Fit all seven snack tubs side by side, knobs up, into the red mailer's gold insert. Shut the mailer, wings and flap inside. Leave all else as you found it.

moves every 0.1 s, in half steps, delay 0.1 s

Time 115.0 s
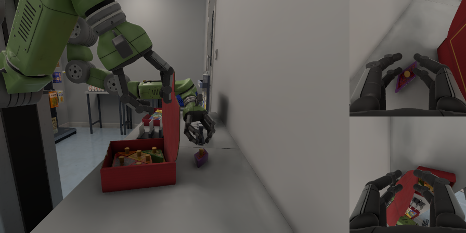C513 R489514346544585530415550483024t518480646i518520647m482520647r482480646e407507356 L524557411521563425404500473024t518520647i518480647m482480647r482520646e434513465

L496516513504498501500
L495510515
L497502507502500500500
hold
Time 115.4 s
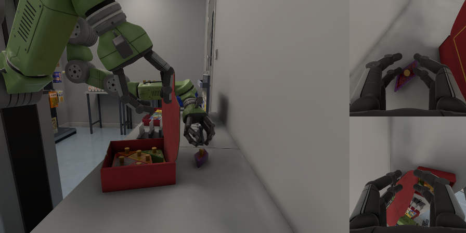C513 R490514346544585530415550483024t518480646i518520647m482520647r482480646e407507356 L524559411522565427404500471024t518520647i518480647m482480647r482520646e433513464

hold
L498514500
L500528500
L500532500
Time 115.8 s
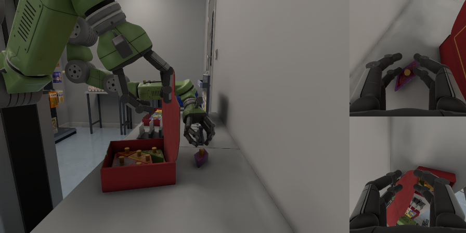C513 R489514346544585530415550483024t518480646i518520647m482520647r482480646e407507356 L524560412522565428404500471024t518520647i518480647m482480647r482520646e434513464

L498528500
L496516501
L498504500
hold
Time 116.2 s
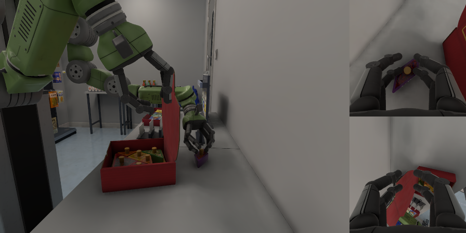C513 R490514346544585530415550483024t518480646i518520647m482520647r482480646e407507356 L524566411522565428404500471024t518520647i518480647m482480647r482520646e434515464

hold
Lt500497500i500503500m500503500r500498500
Lt500495500i500505500m500505500r500495500
Lt500495500
Lt500495500i500505500m500505500r500495500
Lt500495500i500505500m500505500r500495500
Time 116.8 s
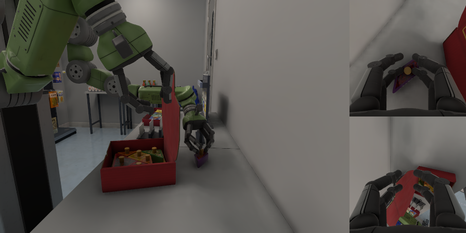C513 R489514346544585530415550483024t518480646i518520647m482520647r482480646e407507356 L524566411522565428404500471016t518516647i518484647m482484647r482517646e434515464

Lt500495500i500505500m500505500r500495500
Lt500495500i500505500m500500499r500501500
Lt500495500i500505500m500500499r500501499
Lt500495500i500505500
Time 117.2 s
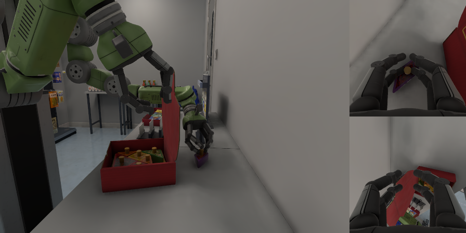C513 R489514346544585530415550483024t518480646i518520647m482520647r482480646e407507356 L524566411522565428404500471005t518510647i518489647m482485647r482515647e434515464

Lt500496500i500505500
Lt500498499i500503499m500504499r500495499
Lt500495497i500507496m500509497r500490497
L498496500t500498498i500504497m500505498r500494498
L505482503
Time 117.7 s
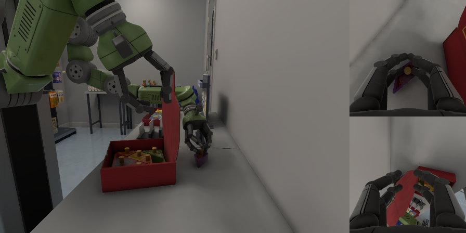C513 R489514346544585530415550483024t518480646i518520647m482520647r482480646e407507356 L524566411522565428404500471000t518506647i518493647m482486646r482515646e434515464

L517470505
L545468511
L571476518500498500500
L588486523500492500500
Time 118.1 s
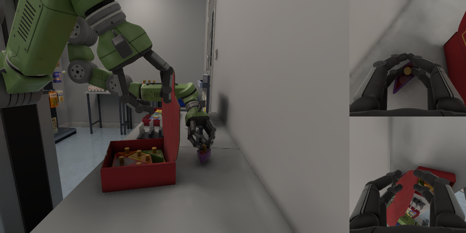C513 R489514346544585530415550483024t518480646i518520647m482520647r482480646e407507356 L529562412522565428404500471000t518506646i518493646m482486646r482515646e439512464

L590496523500482500500
L580504521502474500500
L564512516502470500500
L539522511502476498500
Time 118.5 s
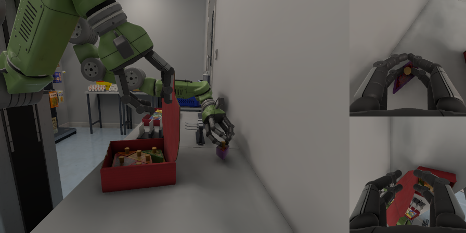C513 R490514346544585530415550483024t518480646i518520647m482520647r482480646e407508356 L548561417529565430408499461000t518506646i518493646m482486646r482515646e453506465

L517528505502484498500
L505522503
hold
hold
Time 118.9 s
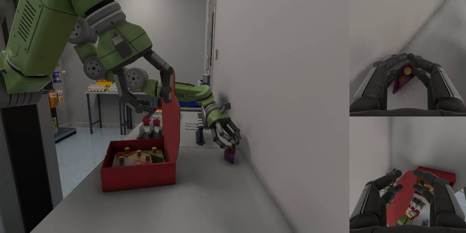C513 R489514346544585530415550483024t518480646i518520647m482520647r482480646e407507356 L554566418537566435413500450000t518506646i518493646m482486646r482515646e455507464

hold
hold
hold
hold
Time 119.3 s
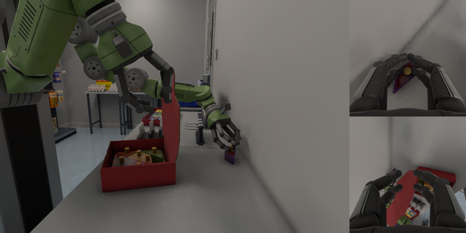C513 R489514346544585530415550483024t518480646i518520647m482520647r482480646e407507356 L554566418538566435413500450000t518506646i518493646m482486646r482515646e455507464

Lt500502499i500499499m500502499r500498499
Lt500509500i500492500m500498500r500502500
Lt500513501i500488501m500495501r500505501
Lt500511501i500489501m500495500r500505500
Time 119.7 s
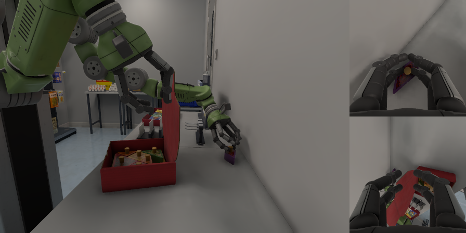C513 R489514346544585530415550483024t518480646i518520647m482520647r482480646e407507356 L554566418538566435413500450001t518509646i518491645m482485646r482515646e455507464

Lm500496500r500504500
Lr500502500
Lt500501500
L498496500i500499500
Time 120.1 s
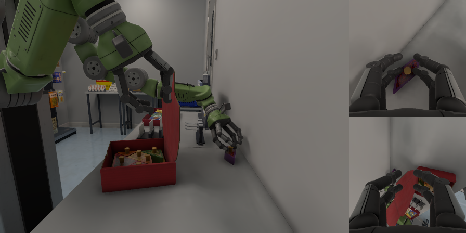C513 R489514346544585530415550483024t518480646i518520647m482520647r482480646e407507356 L554566418538566435413500450023t518519647i518481646m482480646r482520646e455507464

L498484500
L496470499
L487458496
L480456494
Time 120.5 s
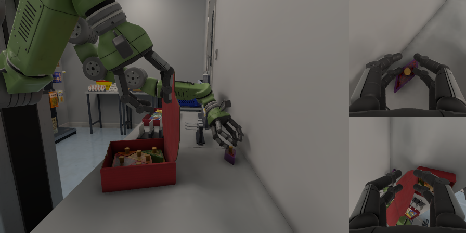C513 R490514346544585530415550483024t518480646i518520647m482520647r482480646e407507356 L554562418538566435413500450024t518520647i518480646m482480646r482520646e454506464

L491466498498498500500
L507482505498496500500
L511500506498496500500
L507516505500496500500
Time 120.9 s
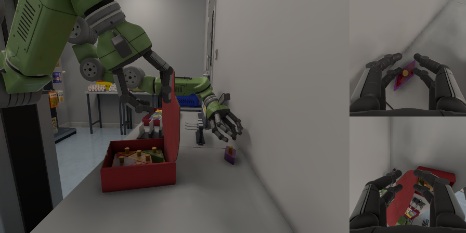C513 R489514346544585530415550483024t518480646i518520647m482520647r482480646e407507356 L553557418539565435414500449024t518520647i518480646m482480646r482520646e452505464

L500514502
hold
hold
hold
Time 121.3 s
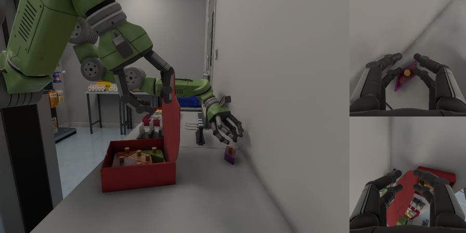C513 R489514346544585530415550483024t518480646i518520647m482520647r482480646e407507356 L554559418540565436415500447024t518520647i518480646m482480646r482520646e452506464

L498514502
L498528502
L498534502
L498528500
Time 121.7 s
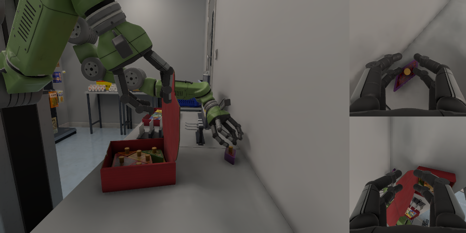C513 R489514346544585530415550483024t518480646i518520647m482520647r482480646e407507356 L554563419540566436415500447024t518520647i518480646m482480646r482520646e453507464

L496518501
hold
hold
hold
Lt500497500i500502500m500502500r500498500
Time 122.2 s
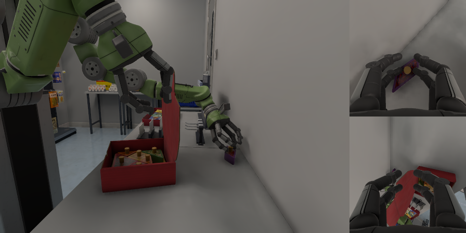C513 R489514346544585530415550483024t518480646i518520647m482520647r482480646e407507356 L554567419540565436415500447024t518520647i518480646m482480646r482520646e453508464

Lt500495500i500505500m500504500r500495500
Lt500495500m500504500
Lt500495500i500505500m500504500r500495500
Lt500495500i500505500m500505500r500495500
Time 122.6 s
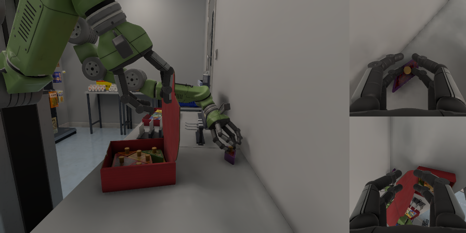C513 R489514346544585530415550483024t518480646i518520647m482520647r482480646e407507356 L554566419540566436415500447015t518515647i518484646m482483646r482516647e453508464

Lt500495500i500505500r500495500
Lt500495500i500505500m500499500r500500499
Lt500495500i500505500m500499500r500500499
Lt500495500i500505500
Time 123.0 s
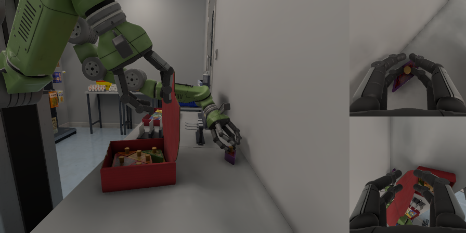C513 R489514346544585530415550483024t518480646i518520647m482520647r482480646e407507356 L554566419540566436415500447005t518510647i518489647m482484647r482514647e453508464

Lt500496500i500505500
Lt500499499i500501499m500503499
Lt500496498i500506497m500508497r500494498
L498496500t500497498i500504497m500506498r500495498
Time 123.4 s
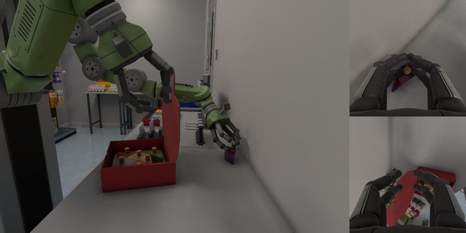C513 R489514346544585530415550483024t518480646i518520647m482520647r482480646e407507356 L554566419540566436415500447000t518506647i518492647m482484647r482515646e453508464

L491482498t500495498i500507497m500509497r500492497
L479468496t500498499i500504499m500504499r500495499
L449466490
L423472483500502500500r500496499
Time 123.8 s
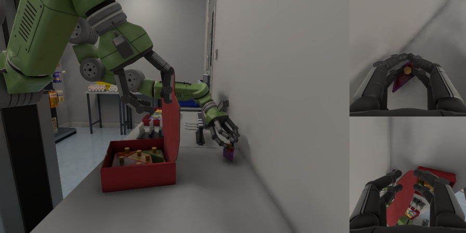C513 R490514346544585530415550483024t518480646i518520647m482520647r482480646e407507356 L552563418540565436415500447000t518505646i518493646m482486646r482514646e451508464

L410484479500514500500i500504498
L410494479498528500500
L419510482498536500500
L431520483498534500500
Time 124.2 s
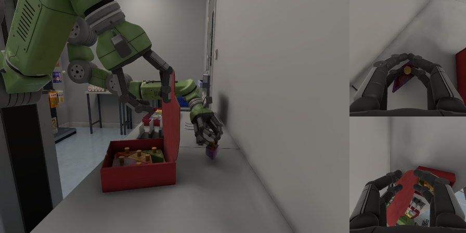C513 R489514346544585530415550483024t518480646i518520647m482520647r482480646e407507356 L533560414532565432409500458000t518506646i518493646m482486646r482514647e437512464

L455528489500526500500
L475530495500516502500
L489520498
hold
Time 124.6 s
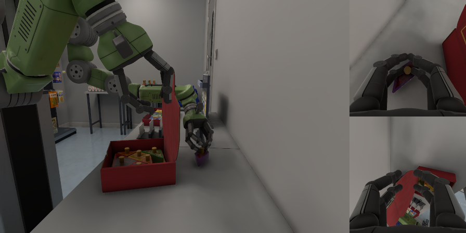C513 R490514346544585530415550483024t518480646i518520647m482520647r482480646e407507356 L524566412521566427404500472000t518506646i518493646m482486646r482514647e435514464

hold
hold
hold
hold
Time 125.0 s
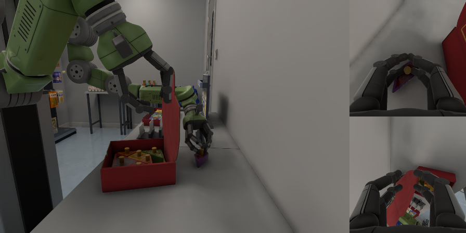C513 R489514346544585530415550483024t518480646i518520647m482520647r482480646e407507356 L524566411520566427404500473000t518506646i518493646m482486646r482514647e435514464

hold
Lt500499499i500501499
Lt500506500i500495500m500500499r500500499
Lt500512500i500489500m500496500r500504500
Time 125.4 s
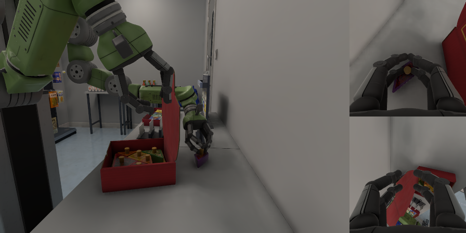C513 R489514346544585530415550483024t518480646i518520647m482520647r482480646e407507356 L524566411520566427404499473000t518506646i518493646m482486646r482514647e435514464

Lt500513501i500488501m500495500r500505500
Lm500495500r500505500
Lt500504500
Lm500499500
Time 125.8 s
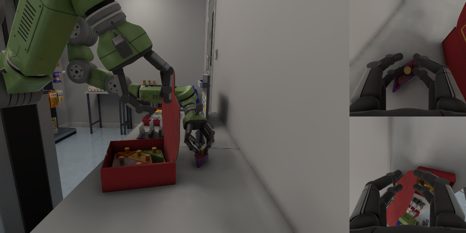C513 R489514346544585530415550483024t518480646i518520647m482520647r482480646e407507356 L524566412520566427404500473022t518519647i518481647m482481646r482519646e435514464

hold
L498488500
L498470500
L495458497495494497500
L492456491489486494500
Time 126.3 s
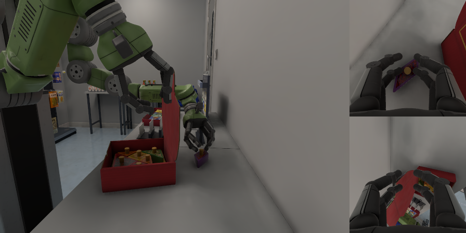C513 R489514346544585530415550483024t518480646i518520647m482520647r482480646e407507356 L524565412520566427404500473024t518520646i518480647m482480646r482520646e435513464

L493462493484480493500
L497474507487478495500
L501494514491480496500
L502516510493484497500
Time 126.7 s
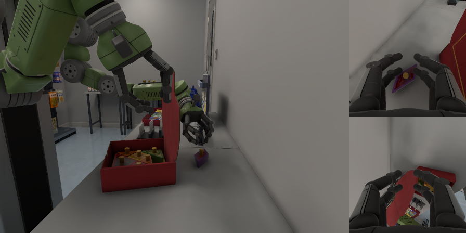C513 R489514346544585530415550483024t518480646i518520647m482520647r482480646e407507356 L524556411532558426408501461024t518520646i518480647m482480646r482520646e427515465

L499524504496490499500
hold
hold
hold
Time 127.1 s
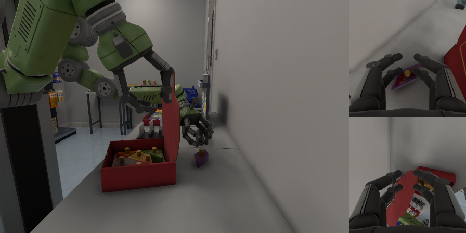C513 R490514346544585530415550483024t518480646i518520647m482520647r482480646e407507355 L524559412539556427411500453024t518520646i518480647m482480646r482520646e423518465

L500512500
L500526498
L500534498
L498530500
